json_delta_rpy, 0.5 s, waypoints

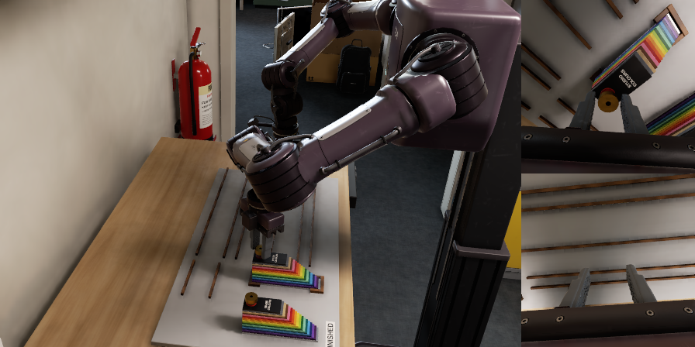R 360 -222 894, 0 0 -100, 2 -100 0, 48. L 380 59 848, 0 1 -100, -69 72 0, 34. Base. Camera 262 1047 1632, 11 -86 -50, -99 -14 3

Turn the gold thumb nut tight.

{"right": {"position": {"x": -0.2, "y": 0.2, "z": -0.5}, "rotation": {"roll": -0.1, "pitch": 0.0, "yaw": 0.0}}, "left": {"position": {"x": -0.3, "y": 0.2, "z": -0.3}, "rotation": {"roll": 0.1, "pitch": -0.2, "yaw": 58.7}}, "base": {"forward": 0.3, "left": 0.4, "turn_left": 0.0}}
